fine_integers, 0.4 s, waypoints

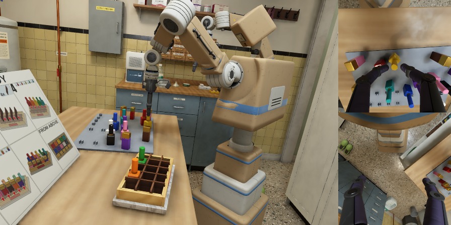R 279 51 1140, 0 0 -100, 0 100 0, 126, tips 0 -74 146, 0 74 147. L 272 427 951, 0 0 -100, -72 70 0, 26, tips 0 21 146, 0 -21 146. Base. Camera -418 1071 1223, 64 -72 -27, -73 -68 10
27921,5052,113956,3,-31396,43,12610,0,-7438,14612,0,7364,14674,27249,42655,95091,12220,-28908,-21,2576,0,2146,14595,0,-2090,14625,0,0,0

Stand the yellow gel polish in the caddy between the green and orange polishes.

27865,5093,113965,8,-31404,27,12610,0,-7436,14613,0,7360,14675,27336,42659,94608,12324,-28875,49,2053,0,1647,14596,0,-1692,14625,-5,0,2
